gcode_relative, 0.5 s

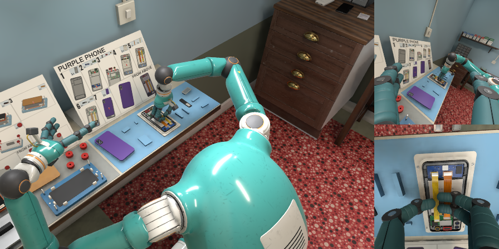R 493 -136 16, 4 0 -100, -1 100 0, 2, tips 0 -11 129, 12 9 131, -12 8 131. L 448 269 290, 42 -91 -7, -85 -42 31, 126, tips 0 75 145, 12 -74 147, -12 -74 147. Base. Camera -226 504 967, 47 -52 -72, -71 -70 4

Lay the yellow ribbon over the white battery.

T1 G91 G1 X0.7 Y-0.8 Z-4.9 A0.7 B-0.2 C0.5 S0.7
